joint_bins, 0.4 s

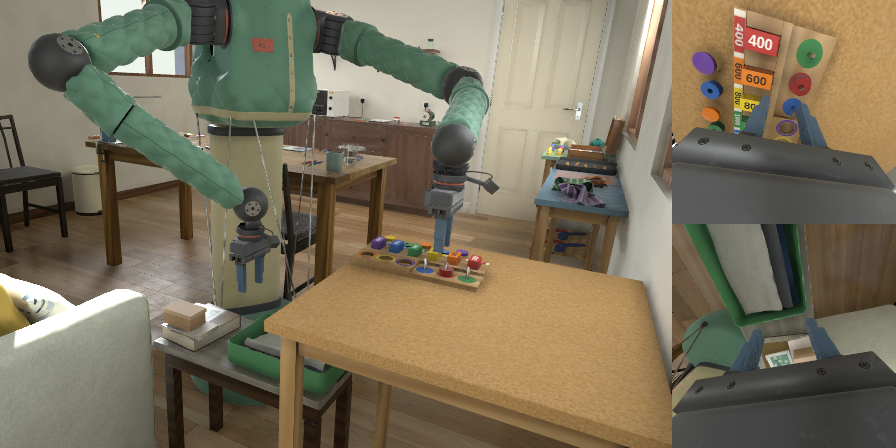R joints 72 45 -122 109 -123 54 45, 566 -224 641, 0 0 -100, 56 -83 0, 60. L joints 73 22 -89 67 77 -78 -98, 935 73 831, 0 0 -100, 57 -82 0, 39. Torso joints 758. Base. Camera 1693 -609 1151, -84 47 -28, 47 88 5

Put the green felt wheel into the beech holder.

128 128 128 128 128 128 128 138 127 146 124 165 124 128 148 91 127 128 128 128
